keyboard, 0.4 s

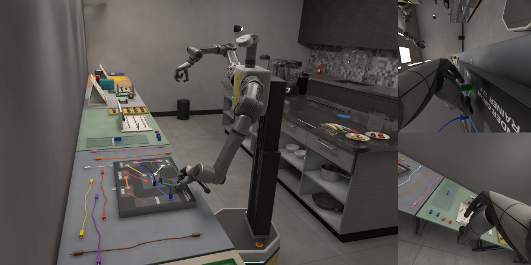R -115 352 2217, 1 100 -7, -99 0 -14, 14, tips 16 29 122, 18 72 124, 7 47 80, -11 43 72. L -79 708 1318, -75 63 20, -19 9 -98, 24, tips 15 -23 122, 17 -79 124, 7 -47 79, -11 -44 71. Base. Camera 759, 1 32 95, 100 -4 0

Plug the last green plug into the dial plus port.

L> d1 w1 x1 middle 0 0 1 ring 0 0 1
